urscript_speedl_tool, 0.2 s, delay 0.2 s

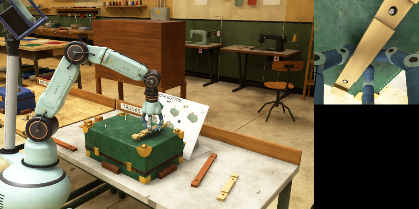R -34 572 1380, -4 100 5, 75 6 -66, 30, tips 0 -28 147, 16 13 144, -15 13 144. Base. Camera 774, 0 31 95, 100 1 0

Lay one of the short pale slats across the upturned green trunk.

speedl(in_tool([0.001, 0.004, 0.034, 0.00, 0.00, 0.00]), a=5)
rq_move(228)
set_thumb([0.000, 0.000, 0.000])
set_index([0.000, 0.000, 0.000])
set_middle([0.000, 0.000, 0.000])
set_base([0.000, 0.000, 0.00])
